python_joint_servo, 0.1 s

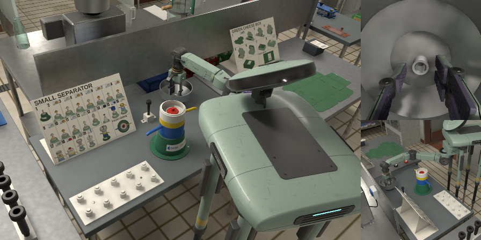R joints 26 95 -86 63 -87 96 -91, 870 61 50, 0 0 -100, 79 62 0, 44. Torso joints 606. Base. Camera -557 498 1130, 72 -24 -65, -26 -96 8
arm.servo_j([0.459, 1.663, -1.509, 1.101, -1.519, 1.667, -1.589])
arm.gripper.move(0.044)
torso.move(0.606)
base.move(0.000, 0.000, 0.000)

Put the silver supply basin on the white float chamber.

arm.servo_j([0.463, 1.648, -1.517, 1.110, -1.528, 1.651, -1.585])
